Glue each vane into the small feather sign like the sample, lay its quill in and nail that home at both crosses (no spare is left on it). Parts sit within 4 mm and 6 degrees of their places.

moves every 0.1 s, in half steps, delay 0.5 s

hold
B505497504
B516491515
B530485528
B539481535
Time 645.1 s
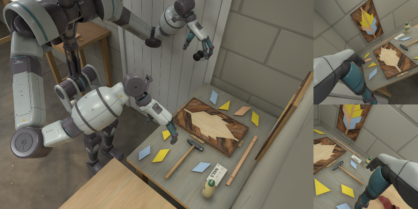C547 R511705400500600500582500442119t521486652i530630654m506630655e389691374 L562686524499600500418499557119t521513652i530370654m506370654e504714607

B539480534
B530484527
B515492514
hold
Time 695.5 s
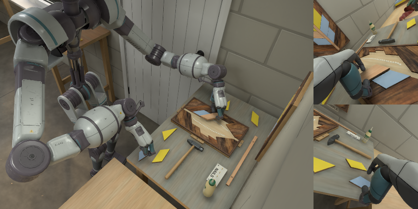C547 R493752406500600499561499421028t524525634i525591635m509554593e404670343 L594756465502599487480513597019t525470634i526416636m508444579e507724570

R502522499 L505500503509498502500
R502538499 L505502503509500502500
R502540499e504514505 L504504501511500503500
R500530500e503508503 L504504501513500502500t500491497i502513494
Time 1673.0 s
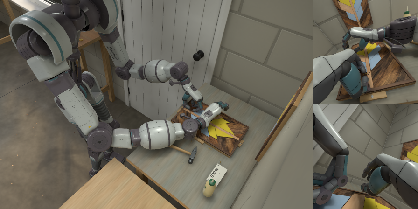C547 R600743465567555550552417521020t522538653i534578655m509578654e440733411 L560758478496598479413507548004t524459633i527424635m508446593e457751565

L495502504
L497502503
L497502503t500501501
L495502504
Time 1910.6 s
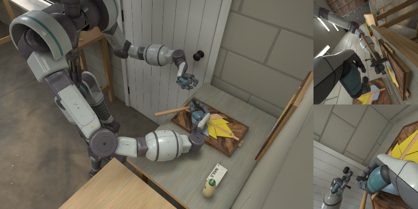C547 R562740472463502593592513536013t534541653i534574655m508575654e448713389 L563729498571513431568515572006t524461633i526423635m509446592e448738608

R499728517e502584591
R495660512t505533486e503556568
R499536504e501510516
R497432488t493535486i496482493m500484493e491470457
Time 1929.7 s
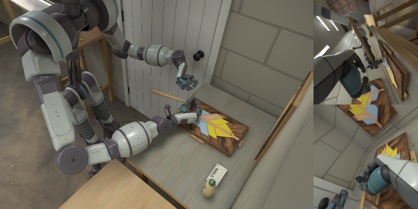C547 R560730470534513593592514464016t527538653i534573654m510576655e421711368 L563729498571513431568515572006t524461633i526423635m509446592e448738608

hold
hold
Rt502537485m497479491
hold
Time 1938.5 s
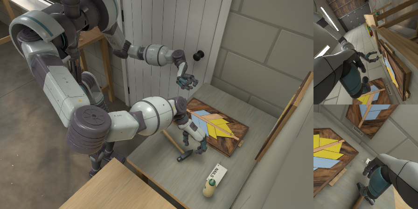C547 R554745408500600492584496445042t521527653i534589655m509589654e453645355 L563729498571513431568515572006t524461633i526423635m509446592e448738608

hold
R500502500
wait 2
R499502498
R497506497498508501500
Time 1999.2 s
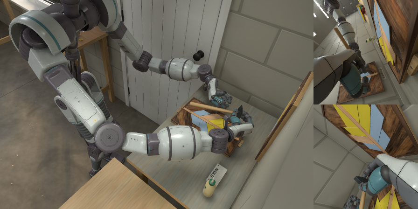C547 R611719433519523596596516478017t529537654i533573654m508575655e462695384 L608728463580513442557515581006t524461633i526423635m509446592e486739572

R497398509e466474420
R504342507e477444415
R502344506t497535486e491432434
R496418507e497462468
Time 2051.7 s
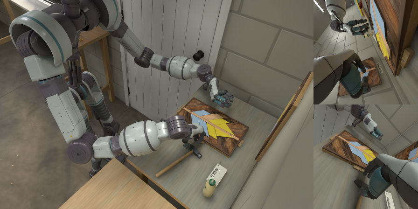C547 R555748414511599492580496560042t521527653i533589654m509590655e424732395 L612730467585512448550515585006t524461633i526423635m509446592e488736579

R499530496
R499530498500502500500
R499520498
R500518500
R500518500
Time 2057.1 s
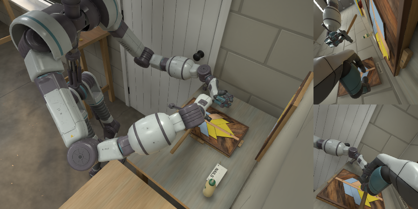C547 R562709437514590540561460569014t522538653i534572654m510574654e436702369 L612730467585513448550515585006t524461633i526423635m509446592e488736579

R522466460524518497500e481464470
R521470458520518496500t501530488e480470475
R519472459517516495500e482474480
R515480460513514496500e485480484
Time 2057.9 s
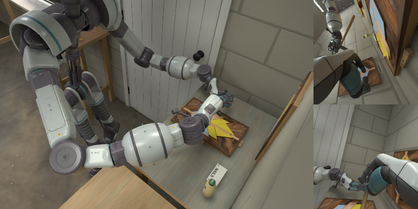C547 R570691427530567567568435534014t520538653i534572654m508575655e429685354 L612730467585513448550515585006t524461633i526423635m509446592e488736579

R501498498t504532487i498488495e499496498
Re499496498
hold
hold
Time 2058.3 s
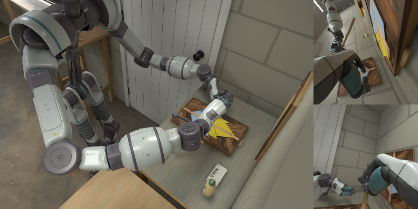C547 R573688421537562569569432524014t519539653i533572654m509575655e427683352 L612730467585513448550515585006t524461633i526423635m509446592e488736579

Rt504533487m498485493
R500498500
R503498503501502504500
R508496506504504505500t505534486i498487495m499484493e505484496
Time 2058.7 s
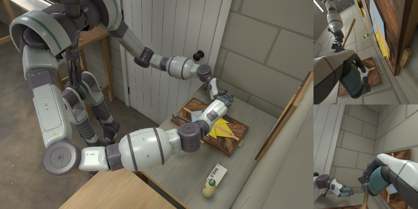C547 R574689420537562569569432524014t519539653i533571654m510575655e427683352 L612730467585513448550515585006t524461633i526423635m509446592e488736580

R512494507506506507500e509478495
R516496506507506510500e513472494
R519500509508508514500e516466491
R524496510511512516500e518460490
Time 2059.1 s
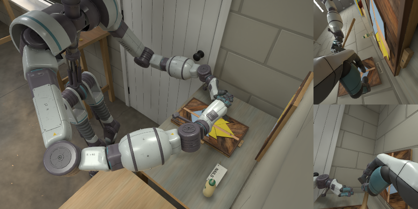C547 R574688421537562569570432523014t519539653i533572654m508575655e427682352 L612730467585513448550515585006t524461633i526423635m509446592e488736580

R528498508515514516500e519454492
R529500508518516520500e523450493
R535506506521520523500e525446495
R539514505526524526500e530448497
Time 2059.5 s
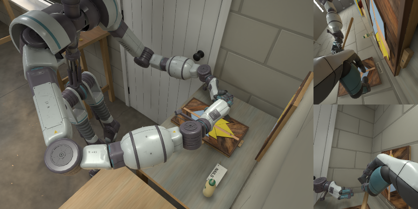C547 R577688422536560571575436516014t519539653i533572654m508575655e430677351 L612730467585513448550515585006t524461633i526423635m509446592e488736579

R540518503529526527500e530456502
R540526501531528526500e527474507
R538530501532528524500e526494511
R536536502533528521500e522518517
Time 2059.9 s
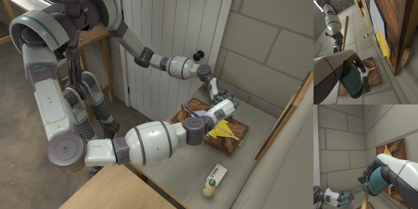C547 R584688425536555575585447498014t519539653i533572654m508575655e435668350 L612730467585513449550515585006t524461633i526423635m509446592e488736579

R536546502535526521500e518544524
R533550505535524519500t507534486
R529552506532524518500
R521550508527518513500
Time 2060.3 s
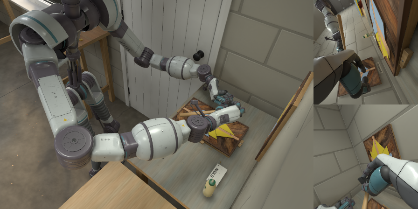C547 R593693425542544579590467471014t519539653i533571654m508575655e441663352 L612730467585513449550515585006t524461633i526423635m509446592e488736579

R516538506523514508500
R512538507521512506500e496574537
R509538508519512507500
R509534508516510506500
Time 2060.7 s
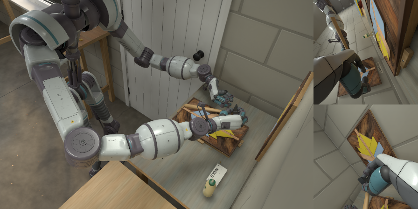C547 R600703426550531581586489450014t519539652i533571654m508576655e444675357 L612730467585513449550515585006t524461633i526423635m509446592e488736580

R508528506513508502500
R504526507511506503500t509534487m499482492
R502522506509504503500
R503512503
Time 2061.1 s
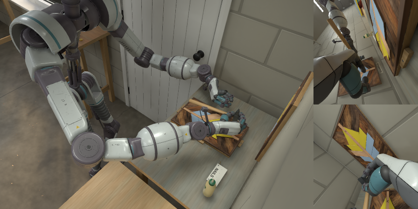C547 R604711428556522580582502442014t518539652i533571654m508576655e444689364 L612730467585513448550515585006t524461633i526423635m509446592e488736579

R501508504504502501500
hold
hold
R499496498501500502500
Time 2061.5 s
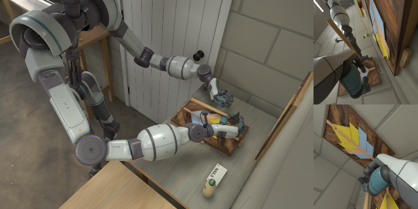C547 R605716429559517579579509439014t519539653i533572654m508576655e443697369 L612730467585513448550515585006t524461633i526423635m509446592e488736579

hold
R500502500
R504518505
R511536507t509533487
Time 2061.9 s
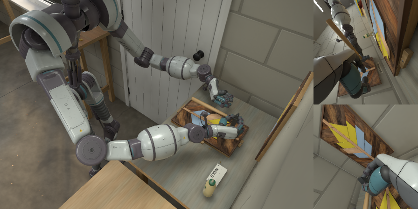C547 R605717429560515579578510439014t519539653i533572654m508576655e443699371 L612730467585513448550515585006t524461633i526423635m509446592e488736579

R513552509
R513554509
R511544507
R506528505
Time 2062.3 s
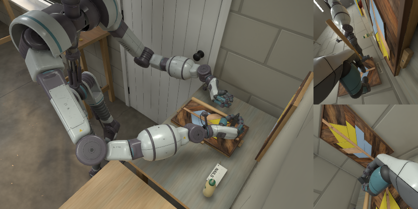C547 R606719429560516579578510439014t519539653i533572654m508576655e443699371 L612730467585513448550515585006t524461633i526423635m509446592e488736579

R501520502
R498518501
R500508500
hold
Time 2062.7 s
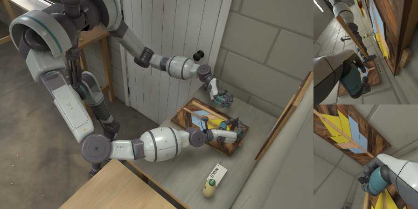C547 R608730431559516579579510439014t519539653i533572654m508576655e446704377 L612730467585513449550515585006t524461633i526423635m509446592e488736579

Rt510533487m499482491
hold
R500496500
R500476500500500500500
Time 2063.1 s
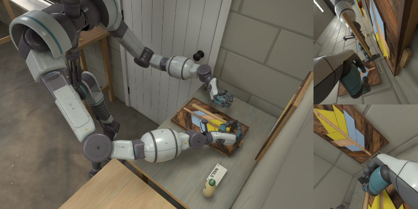C547 R608734431560516579578510439014t519539653i533572654m508576655e446706379 L612730467585513448550515585006t524461633i526423635m509446592e488736579

R500448500499500498500t510534486i497486494
R500422500497498497500
R500414500497498497500
R500424500497500497500t510535485i498485494m499482491
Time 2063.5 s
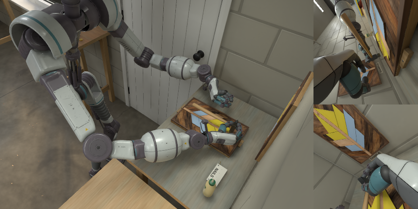C547 R609733431560516579578510439014t520539653i534572654m508576655e446706379 L612730467585513448550515585006t524461633i526423635m509446592e488736579

R501444502497500497500t510536485m499481491
R500468500i497484494
R502498499
R499598498
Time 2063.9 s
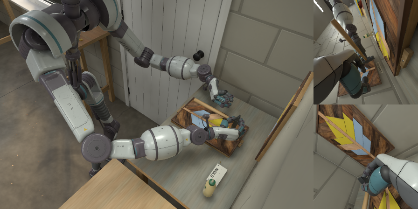C547 R609719431560516579579507439014t520539653i533572654m508576655e446701375 L612730467585513448550515585006t524461633i526423635m509446592e488736579

R499704496
R498686499
R501480502
R502320499t498536485e501418425
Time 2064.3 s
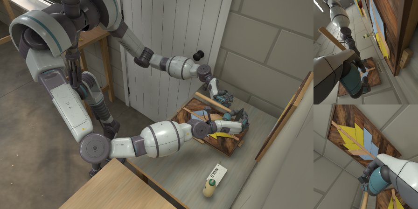C547 R609712431560516578579504439014t521540653i533573654m508575655e446698373 L612730467585513448550515585006t524461633i526423635m509446592e488736579

R501312502e507408427
R495416504e506448465
R496576501t501535486e497532520
R503686497
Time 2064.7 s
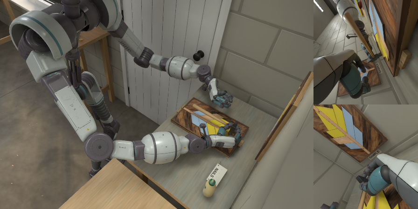C547 R609736431560516579579505439015t526538653i532574655m508574654e445710382 L612730468585513449550515586006t524461633i526423635m509446592e488736580

R501704496
R500522500
R501334498
R501300502e506404423
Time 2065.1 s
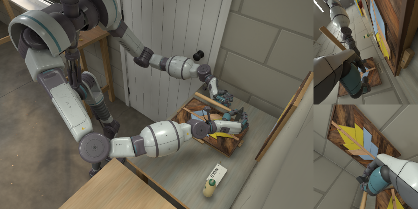C547 R608718431560516578579504439015t525539653i532574655m508575655e446701375 L611730468585513448550515585006t524461633i526423635m509446592e488736579

R497390503e508434456
R497544503t502537485e498512509
R501670498
R503718495
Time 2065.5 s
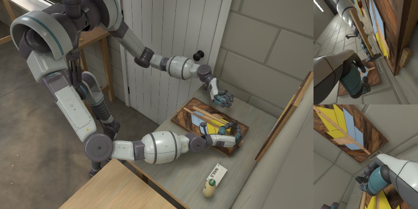C547 R609726431560516578579504439017t524538653i532573654m508576655e445706378 L612730468585513448550515585006t524461633i526423635m509446592e488736580

R499566498t503537485
R502356501t500537485
R499312502e502414424
R497432503e504460470
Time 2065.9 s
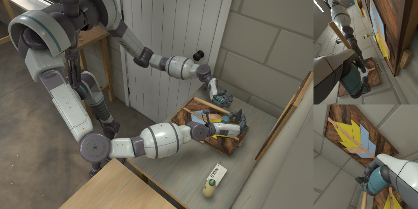C547 R609728431560517579579505439016t525538653i532573654m508576655e446705378 L611731468585513449550515585006t524461633i526423635m509446592e488736579

R496570501
R500598500
R506550498t501538484
R499530498
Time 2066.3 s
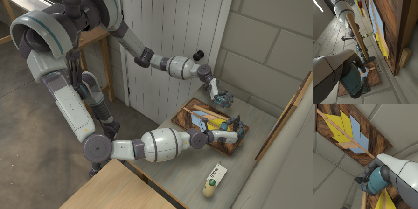C547 R609717431560515578579504439017t527537653i532573654m508576655e446702376 L612729467585512448550515585006t524461633i526423635m509446592e488735579

R494528502
R496512501
Rt502538485i499483493
hold
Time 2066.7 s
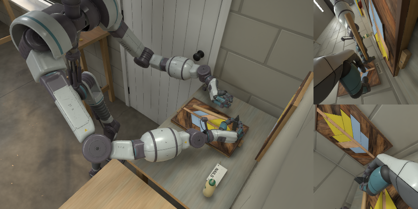C547 R610730431560516579579504439017t527537653i532573654m508577655e446707380 L613730467585512449550515585006t524461633i526423635m509446592e488736580

R500502500
hold
hold
Rt503537485i497484494
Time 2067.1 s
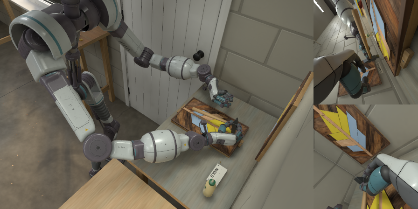C547 R609734431560516579579504439017t527537653i532573654m508577655e445709382 L612730467585513448550515585006t524461633i526423635m509446592e488736579

R500498500
R500482500505500503500
R499458498509500503500
R499434498512500505500
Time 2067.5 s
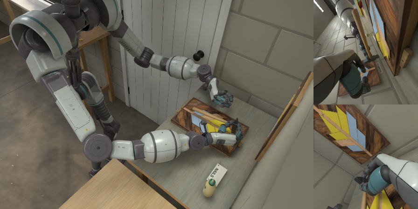C547 R609734431560516578579504439017t527537654i534572654m508577655e445709382 L612730467585513448550515585006t524461633i526423635m509446592e488736579

R498426499514502506500
R499430498514502506500t504537485
R500450500510500505500
R500470500
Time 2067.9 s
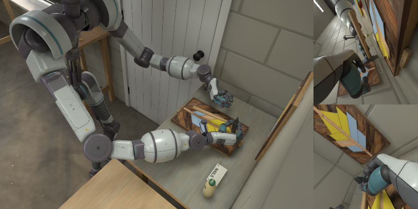C547 R609730431560514579579507439017t527537654i533572654m508576655e446707380 L612730467585513448550515585006t524461633i526423635m509446592e488736579

R500496500
R499580498502500499500
R499678496
R497714497
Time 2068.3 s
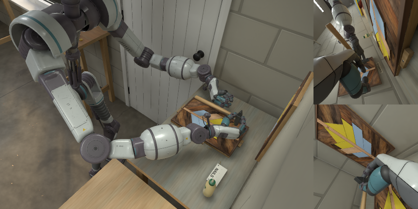C547 R609716431560509579578515439017t528537654i533573654m508576655e446700374 L612730467585513448550515585006t524461633i526423635m509446592e488736579

R500546500
R502366501t492537486i497485494m499483492
R501302504e498418421
R499362502t496537486m500481491
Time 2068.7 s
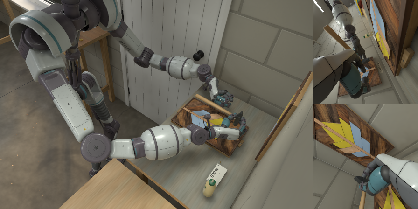C547 R609733430560509580578516440016t529537654i533573654m508575655e446707380 L612730468585513449550515585006t524461633i526423635m509446592e488736579

R496492501
R498630501t499537486
R503706495
R499654498t500536486
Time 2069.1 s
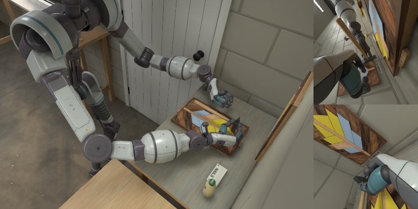C547 R609720430560508579578515439017t529537654i533572654m508576655e446703376 L612730467585512448550515585006t524461633i526423635m509446592e488736579

R501460502
R499326502t492537486m498483492
R501310504
R497406503t499536486e505446461
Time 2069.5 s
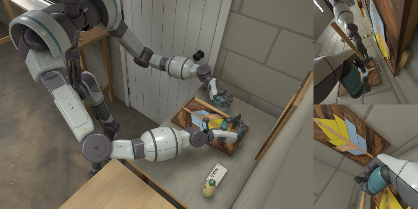C547 R609739430560509580578516440017t529537654i533572654m510576655e446709382 L612731468585513449550515586006t524461633i526423635m509446592e488736580

R498554501
R503662497
R501718496t501536486
R500582500
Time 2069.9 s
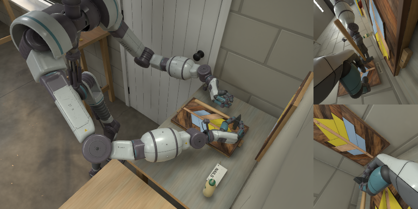C547 R609716430561508579578515439017t528536654i533572654m510576655e446701375 L612729467585512448550515585006t524461633i526423635m509446592e488735579

R500388500t494538485
R499302502t495539485i498485494m498482492
R501338502e505422438
R497460503t504538485m498480491e506468477
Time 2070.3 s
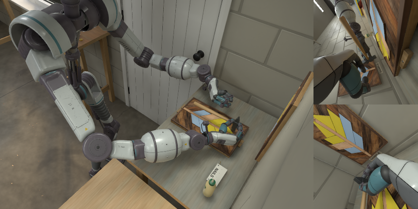C547 R609743430559508580579516440018t532535654i533571654m510576655e447711384 L612731467585513449550515586006t524461633i526423635m509446592e488736580

R500606500
R503694497
R501678498
R500498500t505538485
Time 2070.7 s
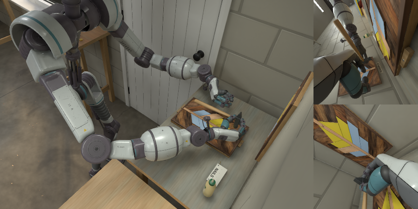C547 R609715430561508579578515439017t527536654i533572654m509576655e446700374 L612729467585512448550515585006t524461633i526423635m509446592e488735579

R498348501t493539485m499482492
R501330504
R501454502t497538485
R496580501
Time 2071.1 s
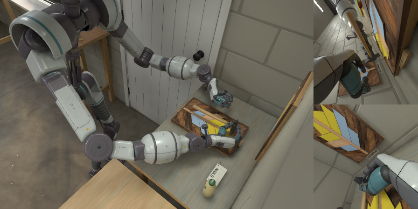C547 R609743430560507580579515440018t533535654i533571654m509575655e447711385 L612731467585513449550515585006t524461633i526423635m509446592e488736580

R500592500
R503548497t501537486
R500530500
R494526502
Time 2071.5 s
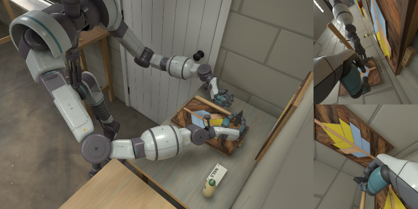C547 R609722430560509579578515439017t529536654i533572654m509575655e446703376 L612729467585512448550515585006t524461633i526423635m509446592e488735579

Rt503536486i498486494m499480490
hold
hold
hold
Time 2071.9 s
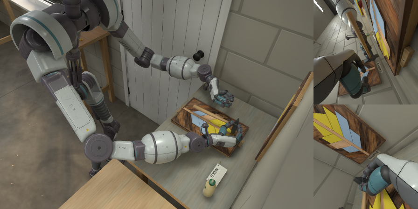C547 R609737430560508580578515439017t528536654i533572654m509576655e446709382 L612730467585513448550515585006t524461633i526423635m509446592e488736580

Rt503537485
R500498500
R500488500t504537485 L501500504
R498466499 L503500512
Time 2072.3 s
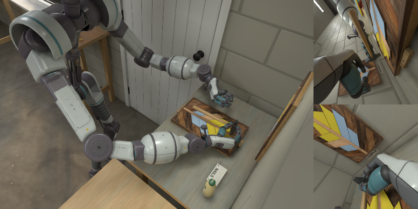C547 R609738430560509579578515439017t529536654i534571654m511576655e446710382 L612730467585513448550515585006t524461633i526423635m509446592e488736580

R481450487 L504500513
R455452468t504537485i496485494m497480490 L500500508
R432466453
R423476446t505538485i497484494m497480490
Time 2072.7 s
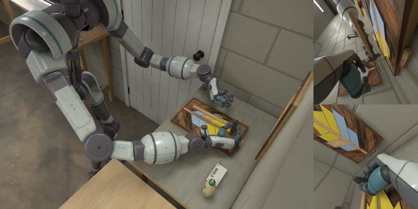C547 R609737430560509579578515439017t529536654i534572654m511576655e446709382 L612730468585513448550515585006t524461633i526423635m509446592e488736580

R423482444
R424488448
R432490453 L502500485
R447490463 L507496452500502500500
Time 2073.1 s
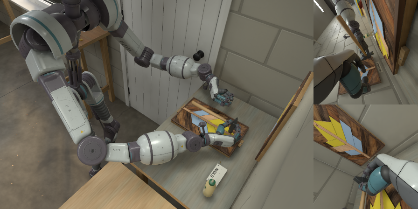C547 R601728424561509579578516439017t531536654i532572654m510575655e437706373 L613730470585513448550515585006t524461633i526423635m509446592e488736580

R468494476 L512492421500506500500
R486500488 L520490404500508500500
L524492399501508502500
L527492400500506500500e548478423
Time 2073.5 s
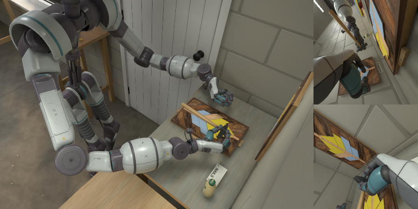C547 R585725413561509579578515439016t532537654i533573654m508574654e421703362 L613730468585513448550515585006t524461633i526423635m509446592e488736580

L522492399500506500500
L516496399502508499500
L511502397502508501500
L509508397501508502500
